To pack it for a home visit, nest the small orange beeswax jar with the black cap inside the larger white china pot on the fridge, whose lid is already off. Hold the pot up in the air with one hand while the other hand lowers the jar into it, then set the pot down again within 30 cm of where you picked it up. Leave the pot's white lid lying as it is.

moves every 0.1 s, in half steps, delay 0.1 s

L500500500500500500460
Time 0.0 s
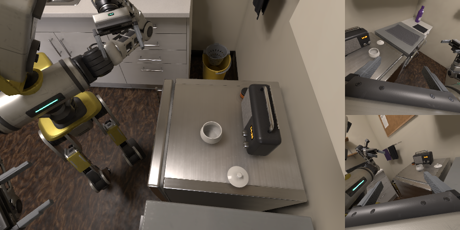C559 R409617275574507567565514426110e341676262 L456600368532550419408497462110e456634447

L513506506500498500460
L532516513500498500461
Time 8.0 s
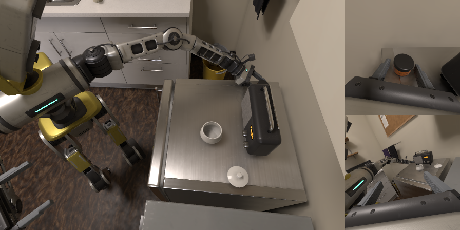C559 R409617275574507567565514426110e341676262 L598683395581543459455500411064e490625414

hold
L500500500500500500476
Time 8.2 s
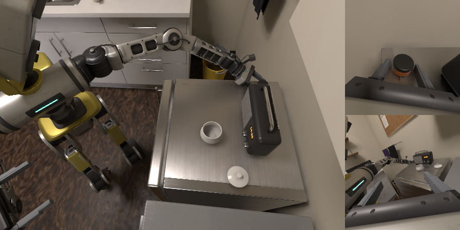C559 R409617275574507567565514426110e341676262 L598683395581543460456500410064e490625414

hold
hold
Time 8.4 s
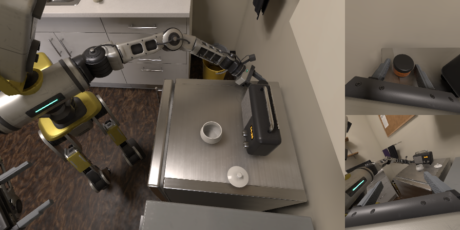C559 R409617275574507567565514426110e341676262 L598683395581543460455500410063e490625414

hold
hold
hold
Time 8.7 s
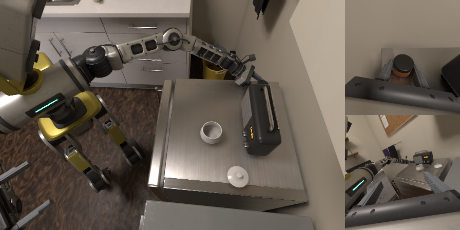C559 R409617275574507567565514426110e341676262 L598683395581543460455500411048e490625414

R512504503497502503460 L491480502500502500500
R523506506494504509500 L483460502500504500500
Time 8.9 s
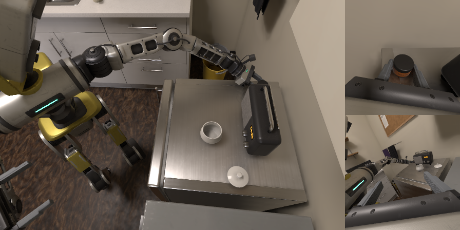C559 R410617275574507566565514425110e341676262 L598683395581543460455500411048e489623416

R525506507494504509500 L476458498500506500500
R526506505495504509500 L471466494500506500500
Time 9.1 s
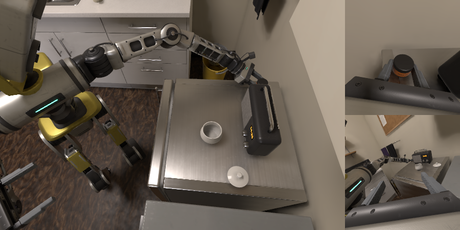C559 R413618276575512565563514424070e342674261 L595678396580543458454500411048e486622422

R526506505495502509500 L467472493500508500500
R523506506494502507500 L469470494500508500500e465508545
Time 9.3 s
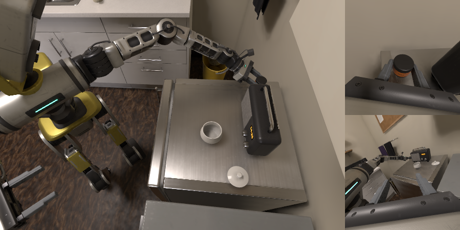C559 R415619276575514564562515423070e343673260 L593675395579543457452500412048e484622426

R528508505494504509500e505494497 L458468495500510500500e461494543
R541512509490506514500e524480481 L428462489500516500500e443486557
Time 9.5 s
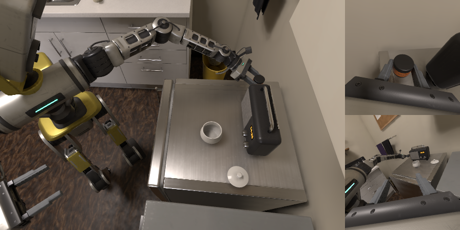C559 R418620277575519563561515422070e344671259 L589671394578543454449500414048e477623433

R553512512487508517500e536474474 L407456483501520498500
R555512513487508519500 L404456472501522498500
